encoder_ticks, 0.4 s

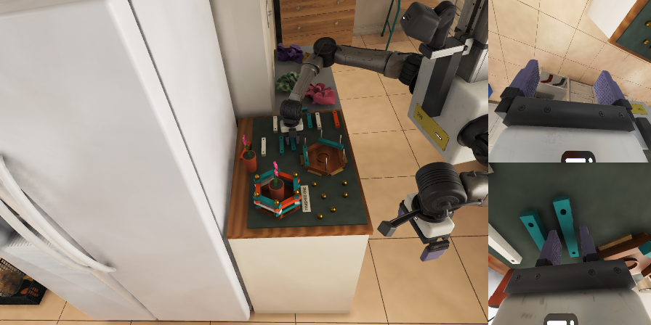R joints 97 44 -113 97 -87 72 -31, 547 -253 37, 0 0 -100, -99 14 0, 33. L joints -12 122 23 96 122 -94 18, 429 475 347, 0 0 -100, 0 -100 0, 94. Torso joints 527. Base. Camera 778 807 1036, 1 -70 -71, -98 15 -15
3156,2551,764,3151,1060,2864,1697,33,1907,3431,2311,3145,3432,977,2247,94,527,0,0,2048

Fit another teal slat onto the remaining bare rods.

3148,2550,762,3149,1054,2857,1698,33,1907,3431,2311,3145,3431,977,2247,94,527,0,0,2048
